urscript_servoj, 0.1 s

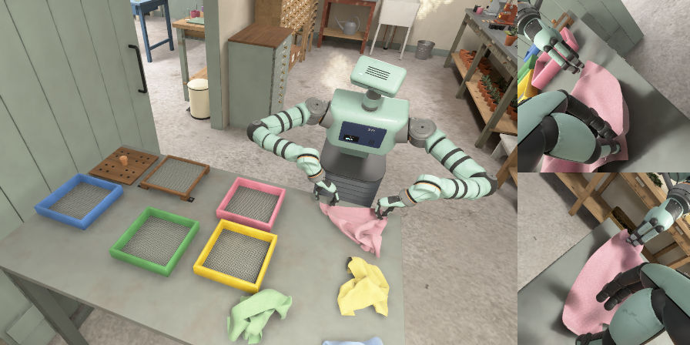R joints 86 62 -57 107 125 -76 -6, 514 -87 46, -1 -3 -100, 4 100 -3, 40, tips 13 13 105, 18 66 105, 3 66 105. L joints 75 64 -44 109 124 -83 -4, 514 129 41, 0 2 -100, -9 100 2, 0, tips 14 -37 105, 17 -46 105, 4 -40 105. Torso joints 110. Base. Camera 1404 -91 858, -74 -22 -63, -32 94 4
servoj([1.5070, 1.0795, -0.9921, 1.8694, 2.1748, -1.3266, -0.0993]) # right
rq_move(127) # right
set_thumb([0.013, 0.013, 0.105]) # right
set_index([0.018, 0.066, 0.105]) # right
set_middle([0.003, 0.066, 0.105]) # right
servoj([1.3101, 1.1220, -0.7702, 1.9020, 2.1653, -1.4479, -0.0734]) # left
rq_move(255) # left
set_thumb([0.014, -0.037, 0.105]) # left
set_index([0.017, -0.046, 0.105]) # left
set_middle([0.004, -0.040, 0.105]) # left
set_torso([0.110])
set_base([0.000, 0.000, 0.0000])

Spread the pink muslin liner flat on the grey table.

servoj([1.5074, 1.0820, -0.9879, 1.8707, 2.1812, -1.3280, -0.1044]) # right
rq_move(129) # right
set_index([0.018, 0.065, 0.105]) # right
servoj([1.3330, 1.1456, -0.7649, 1.9183, 2.1658, -1.4412, -0.0187]) # left
set_thumb([0.017, -0.067, 0.087]) # left
set_index([0.016, -0.027, 0.095]) # left
set_middle([0.004, -0.030, 0.099]) # left
set_base([0.000, 0.000, 0.0001])
